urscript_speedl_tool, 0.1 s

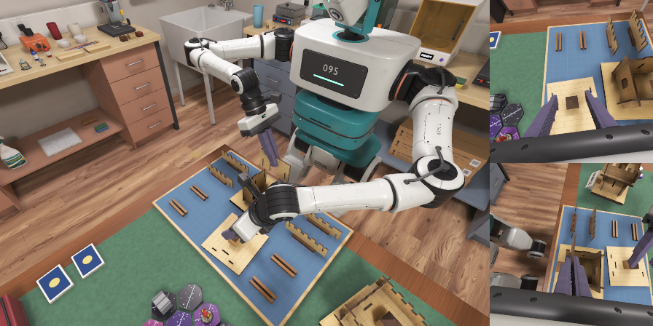R 86 559 573, 36 87 -35, -70 0 -72, 4. L -39 629 388, -41 86 32, 62 0 78, 60. Base. Camera 730, -1 70 71, 100 2 0

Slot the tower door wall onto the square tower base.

speedl(in_tool([0.001, -0.005, 0.005, 0.00, 0.00, 0.00]), a=5) # right
rq_move(255) # right
speedl(in_tool([-0.003, -0.003, 0.007, 0.00, 0.01, -0.04]), a=5) # left
rq_move(136) # left
set_base([0.000, 0.000, 0.00])
